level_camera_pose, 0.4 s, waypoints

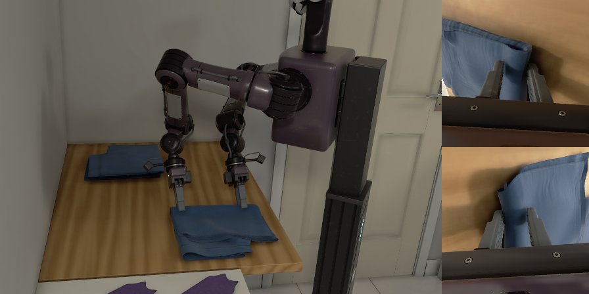R 113 788 1478, 19 81 -56, 15 -59 -80, 30. L -83 787 1439, 19 81 -55, -15 58 80, 30. Base. Camera 813, 2 37 93, 100 -6 0
R528697619519581444515441420030 L479697610519581445485558580030 B500500500

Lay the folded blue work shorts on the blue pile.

R528697619519581444515441421030 L479697609519581444485558580030
